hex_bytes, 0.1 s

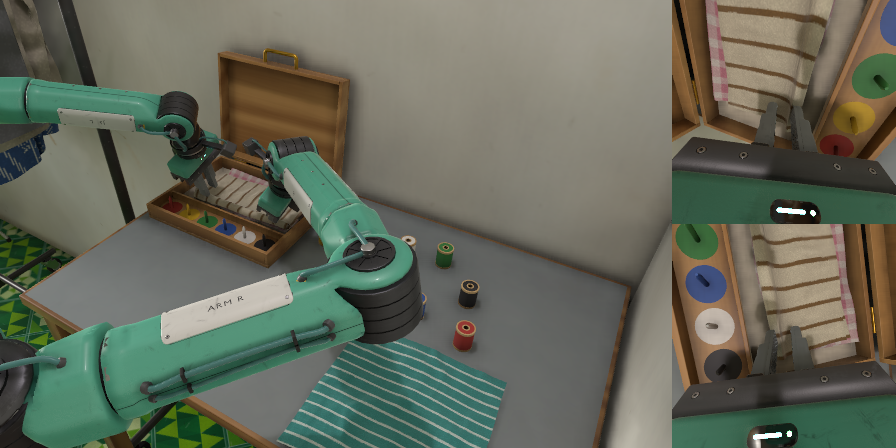R -119 633 864, -22 87 44, 49 -29 82, 18. L -280 634 961, 8 95 29, -49 29 -82, 18. Base. Camera 676, 0 61 79, 100 0 0

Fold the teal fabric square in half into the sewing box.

82A8187A281380680BD6C7F87E77987E681180CD69800800800
